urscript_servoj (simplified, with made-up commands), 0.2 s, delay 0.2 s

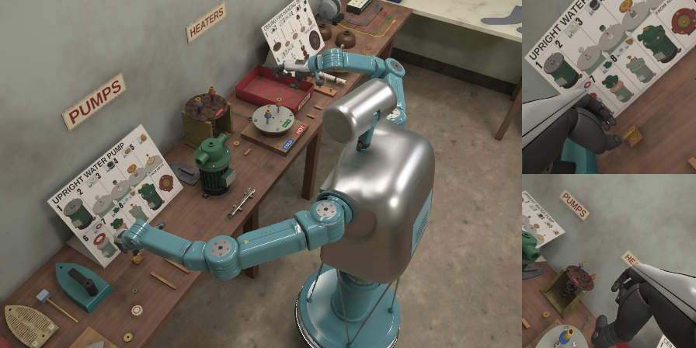R joints 94 72 -54 128 62 -68 46, 540 -267 334, 42 9 -90, 89 19 43, 32, tips 16 14 109, 16 80 109, 6 43 75. L joints 93 57 -89 52 94 -44 -6, 660 512 79, 0 0 -100, -100 0 0, 18, tips 15 -30 124, 21 -63 126, 4 -63 125. Torso joints 212. Base. Camera -139 953 1347, 36 -57 -74, -84 -54 0
right: servoj([1.6416, 1.2553, -0.9494, 2.2313, 1.0832, -1.1837, 0.8022])
right: rq_move(169)
right: set_thumb([0.016, 0.014, 0.109])
right: set_index([0.016, 0.080, 0.109])
right: set_middle([0.006, 0.043, 0.075])
left: servoj([1.6156, 0.9870, -1.5519, 0.9064, 1.6428, -0.7727, -0.1110])
left: rq_move(208)
left: set_thumb([0.015, -0.030, 0.124])
left: set_index([0.021, -0.063, 0.126])
left: set_middle([0.004, -0.063, 0.125])
set_torso([0.212])
set_base([0.000, 0.000, 0.0000])

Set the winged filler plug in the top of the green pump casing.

right: servoj([1.6412, 1.2560, -0.9493, 2.2313, 1.0832, -1.1828, 0.8022])
right: rq_move(168)
right: set_thumb([0.015, 0.014, 0.109])
right: set_index([0.015, 0.080, 0.109])
right: set_middle([0.007, 0.043, 0.074])
left: servoj([1.5714, 0.9635, -1.5617, 0.9079, 1.6112, -0.7235, -0.0633])
left: set_middle([0.004, -0.064, 0.125])
